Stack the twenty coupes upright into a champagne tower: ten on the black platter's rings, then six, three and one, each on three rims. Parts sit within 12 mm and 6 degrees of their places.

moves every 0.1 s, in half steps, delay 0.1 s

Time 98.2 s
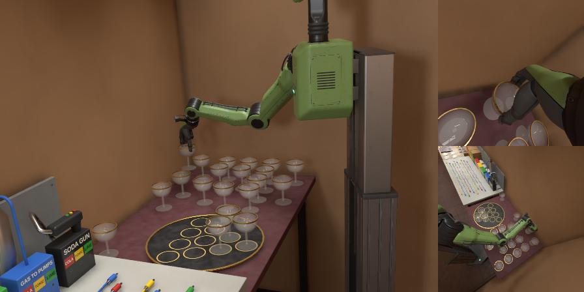C516 R452641759500600500461500592077t515501625i524593626m506594625r490542556e534604720

R474456410499470498500
R476472404499466498500
R479486402500464500500
R484494399500464500500
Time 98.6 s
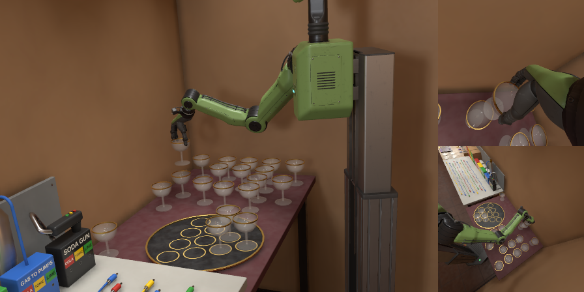C516 R447630741500600500442500582077t515501625i524593626m506594625r490543556e531607714

R491502399500464500500
R496508399500464500500
R501512400500464500500
R508512400500464500500
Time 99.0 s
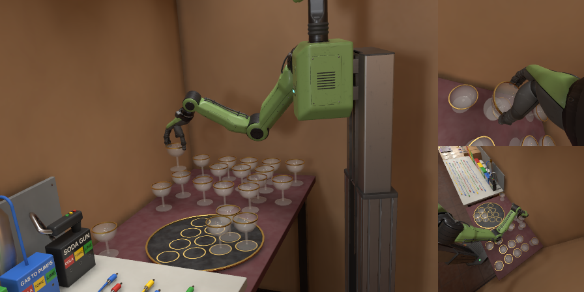C516 R445631720500600500422500563077t515501625i524593626m506594625r490543556e532613704

R515514399499464498500
R522514399499464498500
R527514400498464501500
R536514402498464501500t499515501r500501500
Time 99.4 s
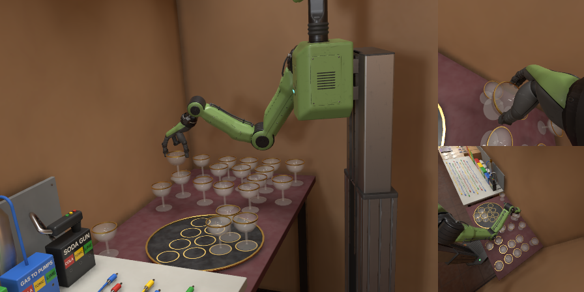C516 R448633699500600501408500539077t515501625i524593626m506594625r490543556e535620692

R541514403499464498500
R545516406499464498500
R548524411500466500500
R551536416498468501500
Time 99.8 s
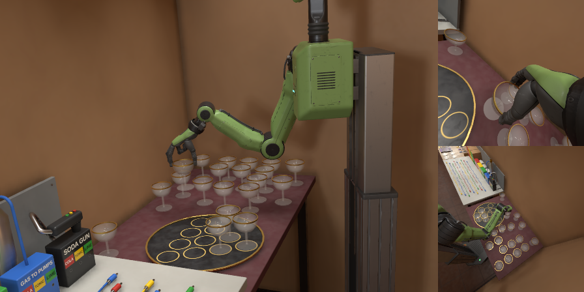C516 R457637678500600501401500513078t514501625i524593626m506594625r490544556e543626679

R547552428499472498500
R540566444499478498500
R525570465500488500500
R513568483
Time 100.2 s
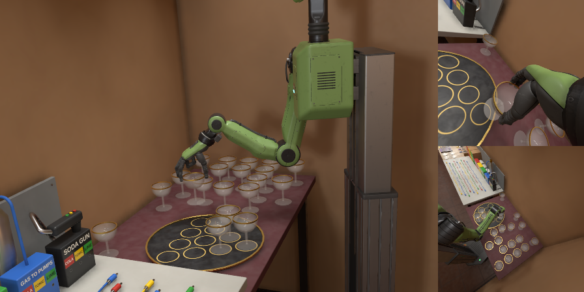C516 R467648663500600500400500492078t514501625i524593626m506594625r490544556e556630666

R503550493
R501530497
R499512498500500500500
hold
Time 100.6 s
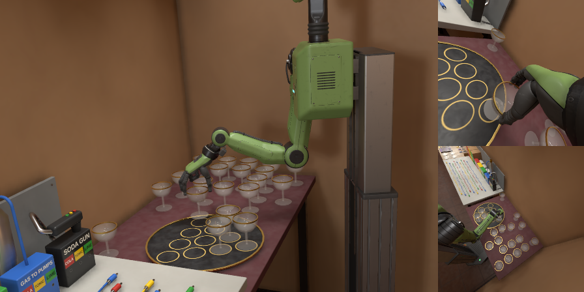C516 R468659661500600500400500490078t514501625i524593626m506594625r490544556e562631665

R500498500t501516501i499493501
hold
R500500500
R502506499500498500500
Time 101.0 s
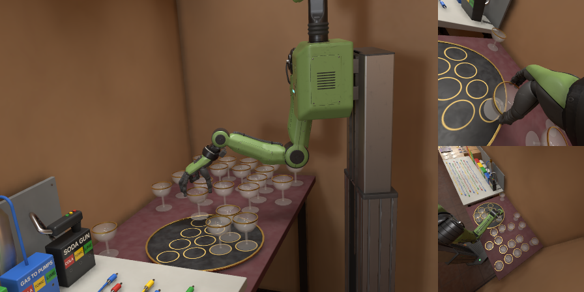C516 R468659661500600500400500490078t515501625i524593626m506594625r490544556e562631665

R504512500503498501500
R504518500
R502520499
R500516500
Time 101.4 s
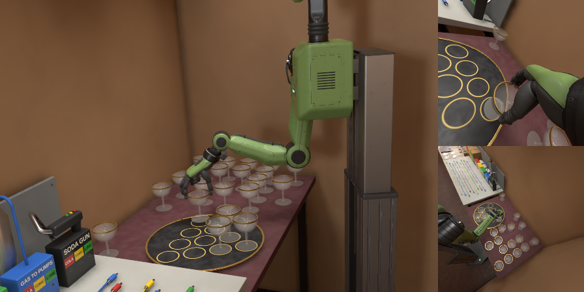C516 R469662661500600501401500489078t515501625i524593626m506594625r490544556e563631664

R500512500
R500508500
R500504500t501511501i499494501m500493500
R500502500t500504500i500498500m500498500
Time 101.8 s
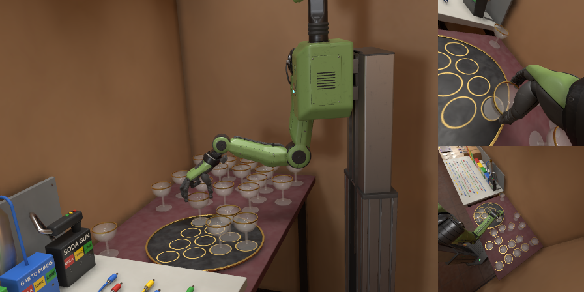C516 R469665661500600501401500489078t515501625i524594626m506594625r490544556e564631665

R500502500t500499500i500501500m500501500
Rt500498500i500502500m500502500
Rt500498500i500503500m500503500
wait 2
R500492500m500502500r500499502
R500482500t500498500i500501500r500498506
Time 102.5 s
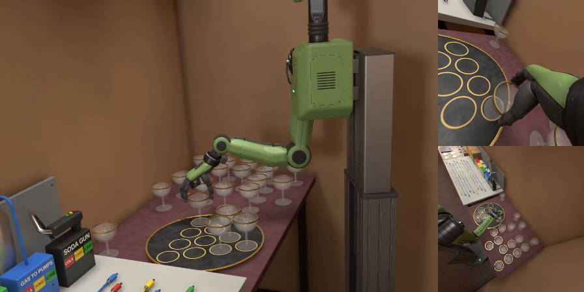C516 R469665661500600501401500489084t515498625i524597626m506597625r490544556e564631665

R500466500i500502500r500497507
R499450503t500496500i500504500m500503500r500498507
R500432514500504500500t500497500
R500422533500510500500r500500503
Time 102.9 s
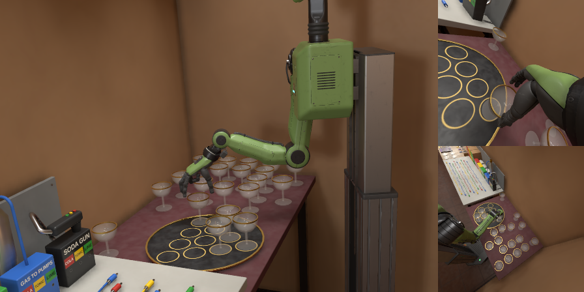C516 R469658661500600501401500489089t515495625i524600626m506599625r490540563e562631665

R499434559502520499500t500499500
R496454580503528498500
R497476596504534500500
R496492606507536500500
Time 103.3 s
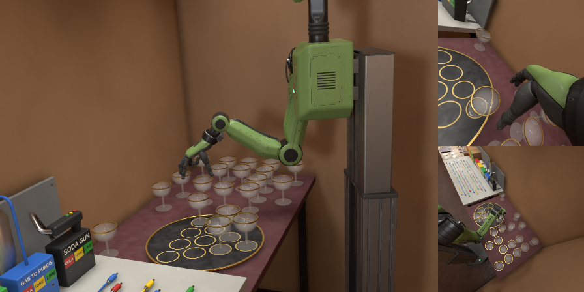C516 R468645673500600502400500503093t515493624i524601626m506601625r490540566e557630674

R497506608506536499500
R498512610506536499500
R496514611508536497500
R496516611508536497500
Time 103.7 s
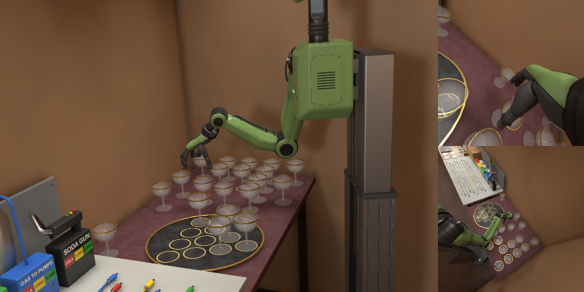C516 R468645696502600506405500530094t515493624i524601626m506601625r490540566e556627693

R496514611508536497500
R496514611508534497500
R496512611507534496500
R499514612507534496500
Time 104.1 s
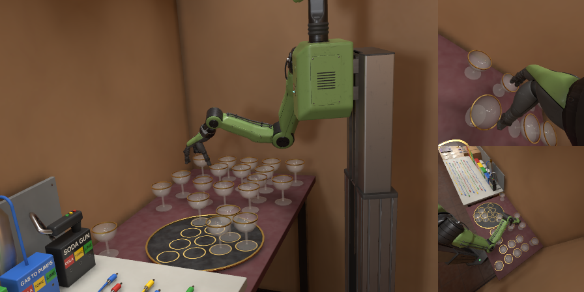C516 R467648720507599510416500554094t515493624i524601626m506601625r490540566e555622707

R497512613507532496500
R496514611507530496500
R496512611505528497500
R499512612505524497500
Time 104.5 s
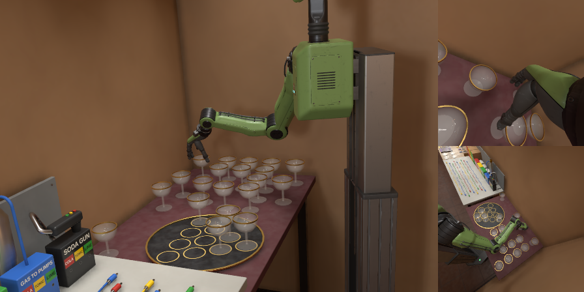C516 R466652743513599511431501573094t515493624i524601626m506601625r490540566e550615717

R498512610506518494500
R498514610506512494500
R498514610506508494500
R498512605504502495500
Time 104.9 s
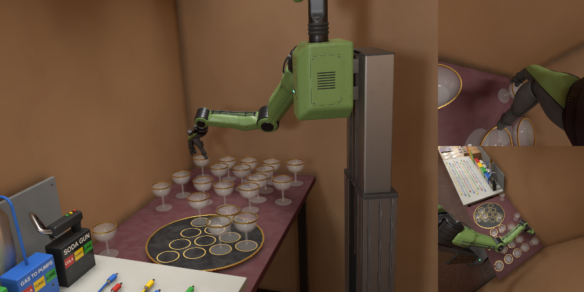C516 R465655767519597512443501582094t515493624i524601626m506601625r490540566e543608722

R499510593505498497500
R500510575503494498500
R500506552
R500502533503496501500
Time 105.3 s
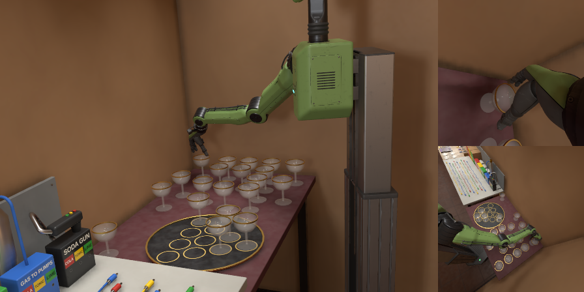C516 R465658788522597514443501582094t515493624i524601626m506601625r490540566e533598726

hold
hold
hold
R500500500500500500500
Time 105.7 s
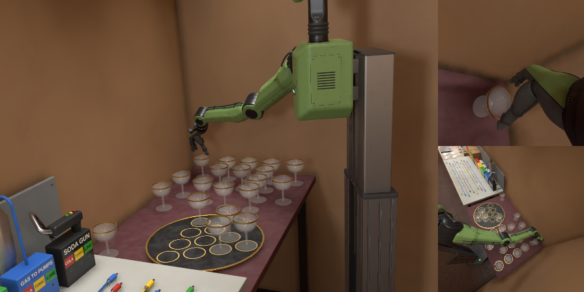C516 R465658792521597515442500581094t515493624i524601626m506601625r490540566e531595726

R500502500
R499514498500496500500
R500526496500492500500
R500528496500492500500
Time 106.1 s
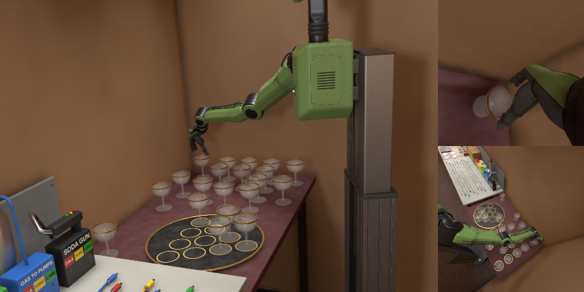C516 R465659792521597515441500581094t515493624i524601626m506601625r490540566e530595726

R499526498500492500500t500503500i500497500m500496500
R500522500500494500500t500511500i500490500m500488500
R500518500500494500500t500511500i500490500
R500514500t500510499i500491499m500495500
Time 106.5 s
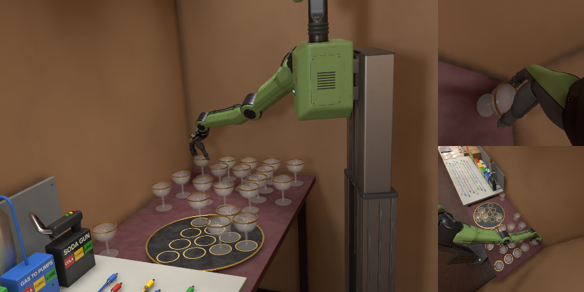C516 R465665792520597517436500577085t515497625i524597626m506596625r490540566e529595725

R502510499500498500500t501502501i500503500m500499500
R500506500t501509502i500501501m500496500r500500498
Rt501516502i499496501m500492500r500500497
Rt501517501i499493501
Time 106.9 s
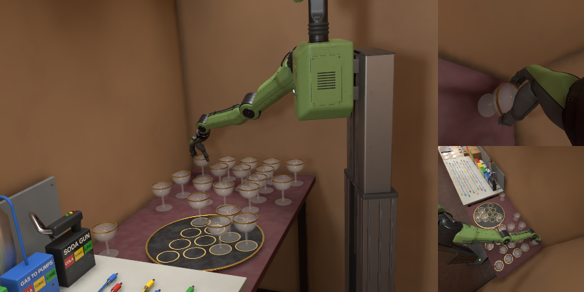C516 R465667792520597517435500576080t515500625i524595626m506594625r490540566e527594724

Rm500490499r500500497
Rt500516500r500500497
R500494500500502500500i500494500
R500484500500504500500r500500497
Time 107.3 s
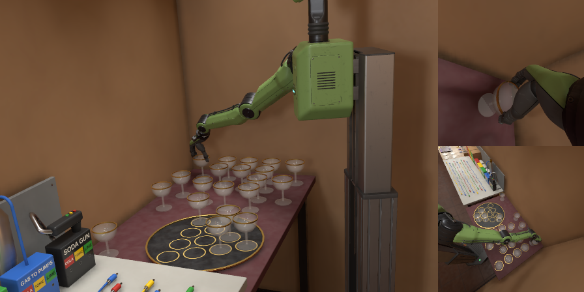C516 R465667792520597517435500576077t515502625i523593626m506593625r490541561e527594724

R500466500500508500500
R499448498500514500500
R496426493500516500500r500501498
R493408485500516500500
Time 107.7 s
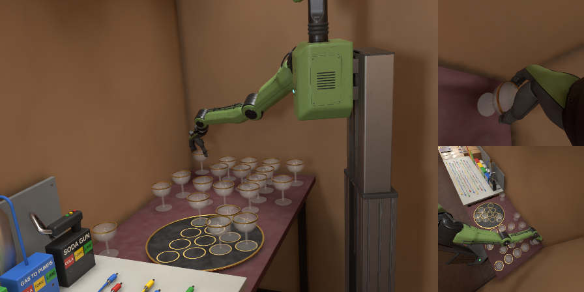C516 R465659792521597515441500581076t515502625i524593626m506593625r490541559e530596726

R489406467500512500500
R481412448t499515501r500501498
R476428428499494498500
R474444413499486498500
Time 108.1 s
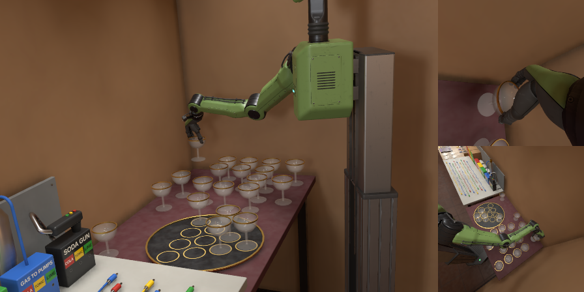C516 R461639783521597514446500584077t515502625i524593626m506593625r490542556e533596727

R473464401500478500500
R475478396500472500500
R478490393499468498500
R481498391499466498500
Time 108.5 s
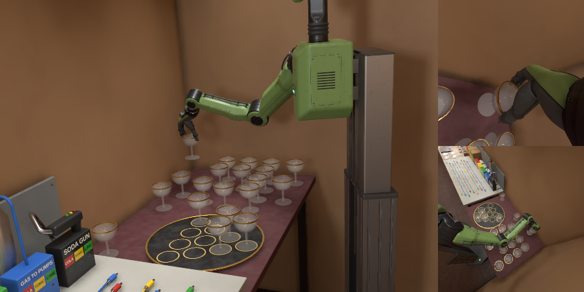C516 R456632762519596518432500574077t515502625i524593626m506593625r490542556e535602723

R484502392498466501500
R489504391498464501500
R494504393500464500500
R498504395499464498500
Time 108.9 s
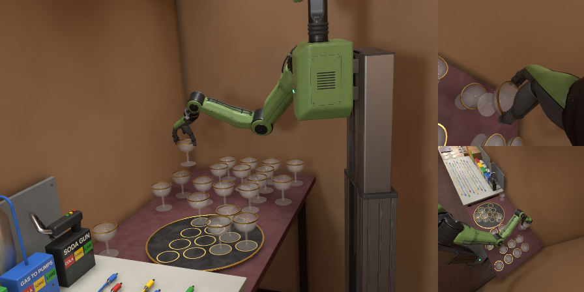C516 R454633739513597522415500553077t515502625i524593626m506593625r490542556e537610715

R502504397499464498500
R505504398500464500500
R508502400498464501500
R512502403500466500500
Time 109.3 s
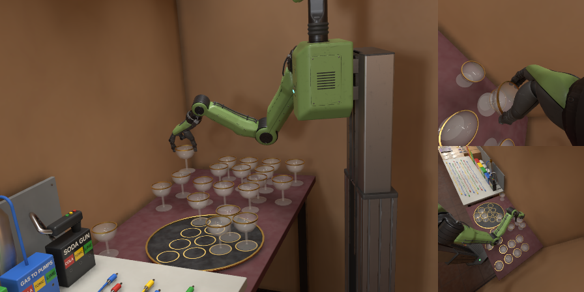C516 R454634718507596525404500528077t515502625i524593626m506593625r490542556e540617705

R513504412499468498500
R512502424499472498500
R509502447500482500500
R508502467498488501500
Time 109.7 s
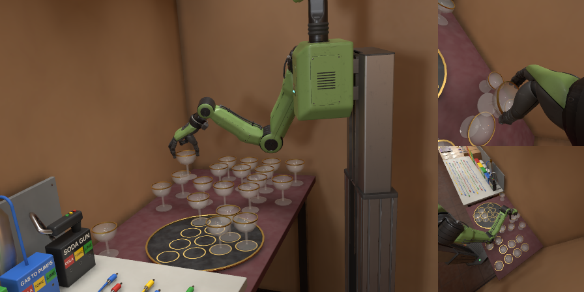C516 R457634701502596526400500506077t515502625i524593626m506593625r490542556e543623694

R504500483
hold
hold
B499500501
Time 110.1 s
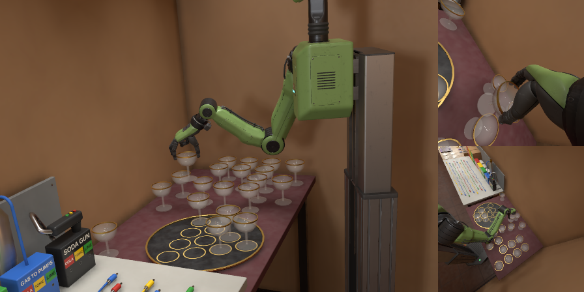C516 R458634698500597526400500503077t515502625i524593626m506593625r490542556e544624691

B496500510
B488500525
R501498497t499515500m500490500r500501500 B480499543
B474499556
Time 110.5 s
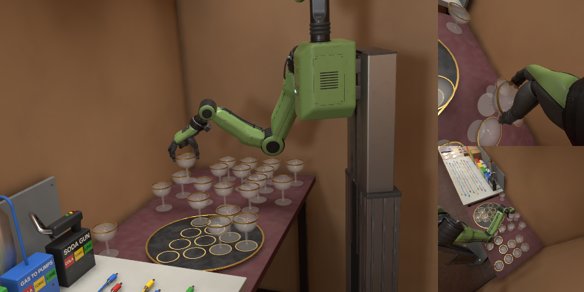C516 R457635692500597526400500498077t515502625i524593626m506593625r490542556e544624690

B470498564
R502498499 B468498566
B470498563
B474499554
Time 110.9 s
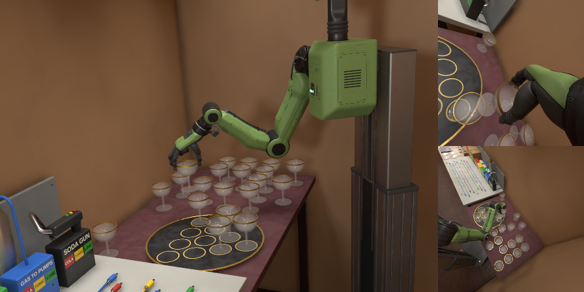C516 R461634665494597525402500479076t514502625i524593626m506594625r490543556e546624681

B481499541
R498500501 B489500524
hold
R497502502
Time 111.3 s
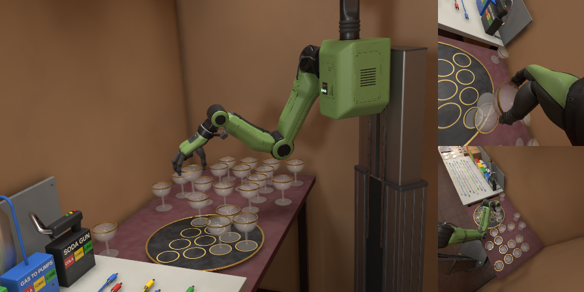C516 R465634652492597524405500469076t514502625i524593626m506594625r490543556e548624675

hold
hold
hold
hold
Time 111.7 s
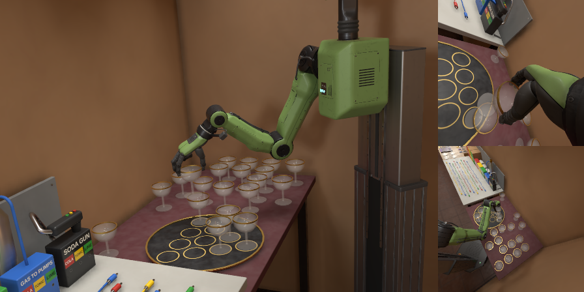C516 R465634652492597525405500469076t514502625i524593626m506594625r490543556e548624675

hold
hold
R503500493500498500500
R507498484500494500500
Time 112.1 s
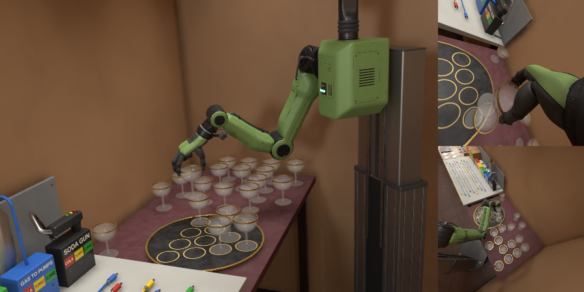C516 R465634652492597524405500469076t514502625i524593626m506594625r490543556e548624675

R510498468500486500500
R515500453500480500500
R521504435500472500500
R525510423500466500500
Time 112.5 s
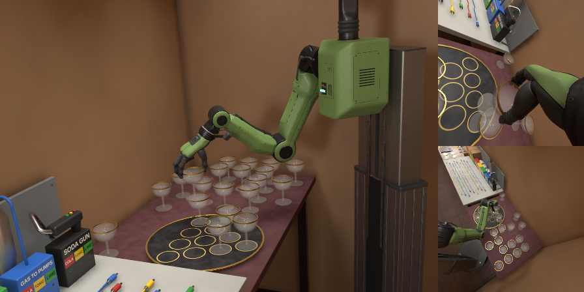C516 R467634644489597523409500458076t514502625i524593626m506594625r490543556e550625670

R526522418500466500500
R526538418500466500500
R522558430500472500500
R516574447500480500500
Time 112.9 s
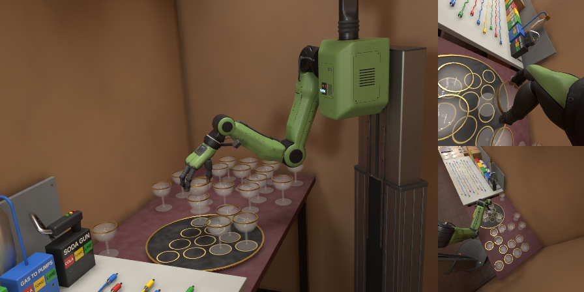C516 R472641627483596520423500436076t514502625i524593626m506594625r490543556e556627658

R511576469t501515501i500494501
R506568487
R501550494
R501532497
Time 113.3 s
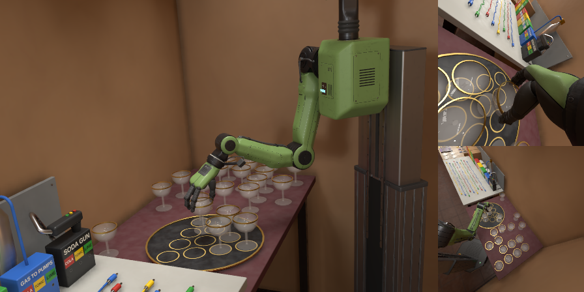C516 R474657622483597519427500432077t515502625i524593626m506594625r490543556e564629654

R502514499
R502502499
R500498500500500500500
hold
R500500500
